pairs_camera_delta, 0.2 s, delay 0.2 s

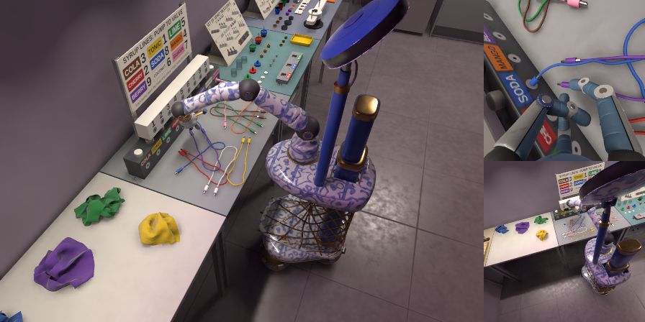R -247 -186 1829, 12 17 98, -14 98 -15, 26, tips 0 29 103, 15 9 147, -15 8 147. Base. Camera 2169, -1 -67 -74

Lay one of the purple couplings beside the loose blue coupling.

position x=-11 y=+18 z=+13 rotation rx=-0.6 ry=-20.2 rz=-21.6 grip=-1 index index_x=+0 index_y=+0 index_z=+0 middle middle_x=+0 middle_y=+0 middle_z=+0 | base forward=+0 left=+0 turn_left=+0.0
